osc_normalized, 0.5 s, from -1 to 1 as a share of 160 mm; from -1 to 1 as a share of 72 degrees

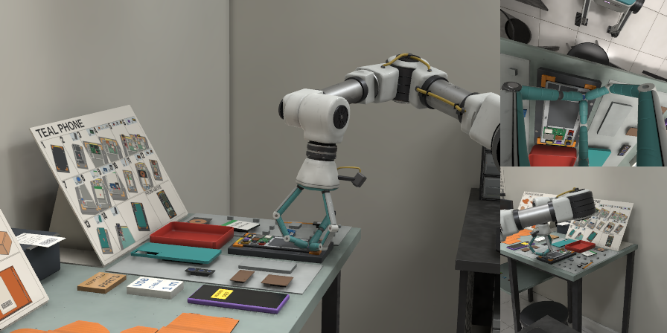R 494 -111 -3, 8 9 -99, 26 96 10, 6, tips 0 -8 166, 9 5 167, -9 5 168. Base. Camera 153 1343 476, 30 -94 -19, -95 -30 0

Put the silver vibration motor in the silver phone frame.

[-0.020, -0.012, -0.005, -0.023, 0.019, -0.001, 1.00, 0.000, 0.000, 0.000, 0.000, 0.000, 0.000, 0.000, 0.000, 0.000, 0.000, 0.000, 0.000]
